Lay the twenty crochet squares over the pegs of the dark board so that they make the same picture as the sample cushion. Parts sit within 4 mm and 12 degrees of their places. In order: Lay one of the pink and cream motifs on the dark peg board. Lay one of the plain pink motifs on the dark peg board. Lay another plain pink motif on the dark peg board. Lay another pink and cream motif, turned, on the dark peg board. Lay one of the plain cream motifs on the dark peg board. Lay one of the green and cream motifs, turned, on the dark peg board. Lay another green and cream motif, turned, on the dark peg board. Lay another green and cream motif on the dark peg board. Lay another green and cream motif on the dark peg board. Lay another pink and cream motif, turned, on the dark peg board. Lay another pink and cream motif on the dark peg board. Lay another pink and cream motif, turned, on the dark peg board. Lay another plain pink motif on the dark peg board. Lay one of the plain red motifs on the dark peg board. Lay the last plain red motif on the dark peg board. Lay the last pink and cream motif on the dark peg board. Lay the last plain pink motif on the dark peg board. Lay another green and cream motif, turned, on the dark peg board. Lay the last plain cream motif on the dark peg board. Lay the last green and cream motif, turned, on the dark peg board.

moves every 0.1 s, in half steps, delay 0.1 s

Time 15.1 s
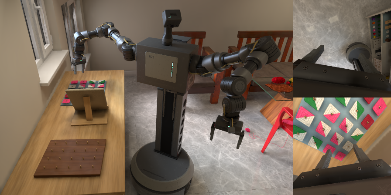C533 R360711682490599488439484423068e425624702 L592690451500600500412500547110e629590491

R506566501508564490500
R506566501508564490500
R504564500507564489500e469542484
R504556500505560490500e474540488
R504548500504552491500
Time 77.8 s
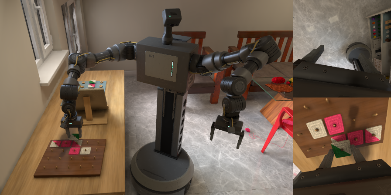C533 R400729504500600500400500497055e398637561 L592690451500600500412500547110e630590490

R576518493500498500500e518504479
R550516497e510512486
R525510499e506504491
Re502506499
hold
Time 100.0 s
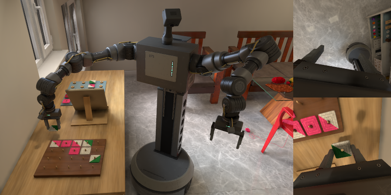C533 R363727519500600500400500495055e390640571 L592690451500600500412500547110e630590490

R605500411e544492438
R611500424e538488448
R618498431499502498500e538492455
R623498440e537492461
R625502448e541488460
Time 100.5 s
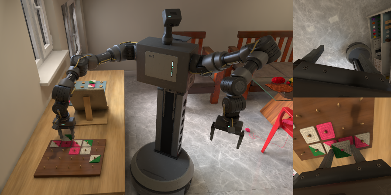C533 R390727499500600500400500495055e401639556 L592690451500600500412500547110e630590490

R630504455500500500500
R627508461
R617514469e547500461
R603518476
R573518485
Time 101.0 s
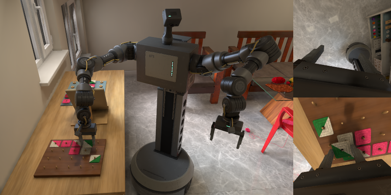C533 R421730489500600500400500496055e412638546 L592690451500600500412500547110e630590490

R551520492
R523510495
hold
hold
hold
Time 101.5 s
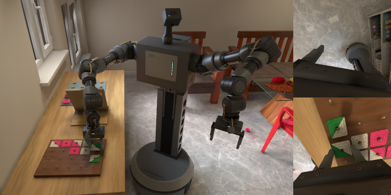C533 R430733487500600500400500496055e418640542 L592690451500600500412500547110e630590490

hold
R500506500
R500512500
R500516500
R500518500
R500518500
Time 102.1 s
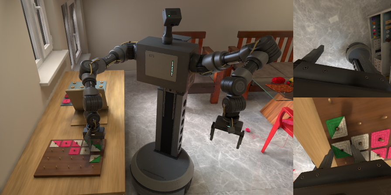C533 R430734487500600500400500496055e418641542 L592690451500600500412500547110e630590490

R500516500
R500512500
R500508500500502500510
R500504500500502500509
hold
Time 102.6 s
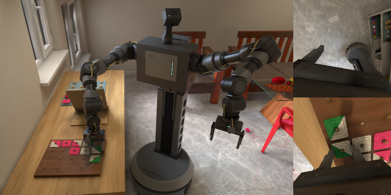C533 R430738487500600500400500496055e419644542 L592690451500600500412500547110e630590490

hold
R500496500500498500504
R500486500
R498472501
R486464504
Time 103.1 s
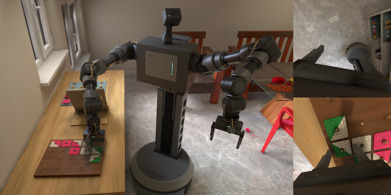C533 R430737487500600500400500496068e419643542 L592690451500600500412500547110e630590490

R469464507
R444468512
R421474516e468474525
R395482525
R379486533
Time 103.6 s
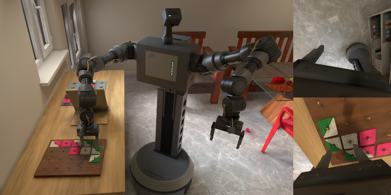C533 R420729489500600500400500496068e413638545 L592690451500600500412500547110e630590490

R370492541
R373496546
R376500554
R377500560
R382500569e461496543
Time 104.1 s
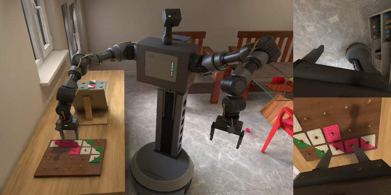C533 R389727499501600500400501496068e403636555 L592690451500600500412500547110e630590490

R389500576498498501500
R399498587
R405500597
R417500606
R430500614
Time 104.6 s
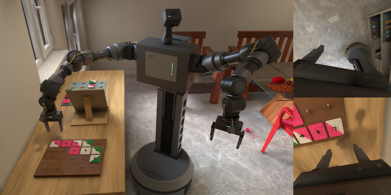C533 R362727519500600499400500495068e392636569 L592690451500600500412500547110e630590490

R446498621
R456498626
R471500631503498501500
R482500634
R495500635
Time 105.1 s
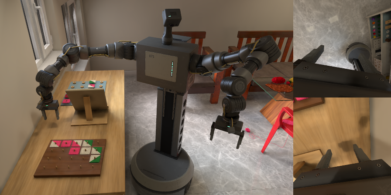C533 R348727549500600500400500494068e380633596 L592690451500600500412500547110e630590490

R504500634
R511500635
R515500634
R520500634499498498500
R523500634
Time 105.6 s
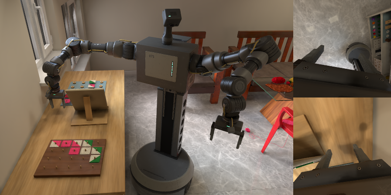C533 R348727583500600500400500494068e377634631 L592690451500600500412500547110e630590490

R526500632
R529500630
R532502631
R532500631e561520613
R532500631e563496602
